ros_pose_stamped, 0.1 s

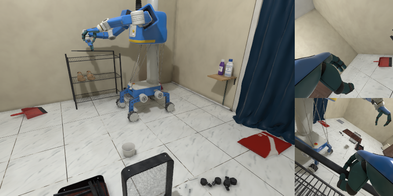R 484 -370 706, -19 -9 -98, 2 99 -10, 6, tips 16 32 107, 18 60 108, 7 45 62. L 602 127 863, 40 -13 -91, -86 28 -42, 50, tips 15 -15 124, 22 -79 125, 4 -80 125. Base. Camera 859 1718 983, -43 -81 -40, -89 47 0
right_pose: {position: {x: 0.4841, y: -0.3701, z: 0.7058}, orientation: {x: -0.017, y: -0.994, z: 0.049, w: 0.094}}
right_gripper: {position: 0.0060}
right_thumb: {thumb_x: 0.0160, thumb_y: 0.0317, thumb_z: 0.1069}
right_index: {index_x: 0.0179, index_y: 0.0605, index_z: 0.1083}
right_middle: {middle_x: 0.0068, middle_y: 0.0448, middle_z: 0.0623}
left_pose: {position: {x: 0.6017, y: 0.1271, z: 0.8634}, orientation: {x: -0.573, y: 0.791, z: -0.175, w: 0.124}}
left_gripper: {position: 0.0498}
left_thumb: {thumb_x: 0.0152, thumb_y: -0.0145, thumb_z: 0.1240}
left_index: {index_x: 0.0215, index_y: -0.0789, index_z: 0.1252}
left_middle: {middle_x: 0.0042, middle_y: -0.0797, middle_z: 0.1249}
base: {forward: 0.0000, left: 0.0000, turn_left: 0.000}

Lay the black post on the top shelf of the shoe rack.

right_pose: {position: {x: 0.4611, y: -0.4148, z: 0.6937}, orientation: {x: -0.008, y: -0.993, z: 0.054, w: 0.107}}
right_gripper: {position: 0.0000}
right_thumb: {thumb_x: 0.0168, thumb_y: 0.0398, thumb_z: 0.1003}
right_index: {index_x: 0.0194, index_y: 0.0512, index_z: 0.1041}
right_middle: {middle_x: 0.0068, middle_y: 0.0448, middle_z: 0.0622}
left_pose: {position: {x: 0.6016, y: 0.1274, z: 0.8636}, orientation: {x: -0.573, y: 0.791, z: -0.175, w: 0.124}}
left_thumb: {thumb_x: 0.0157, thumb_y: -0.0151, thumb_z: 0.1240}
left_index: {index_x: 0.0216, index_y: -0.0791, index_z: 0.1252}
left_middle: {middle_x: 0.0042, middle_y: -0.0796, middle_z: 0.1249}
base: {forward: 0.0002, left: -0.0003, turn_left: 0.000}
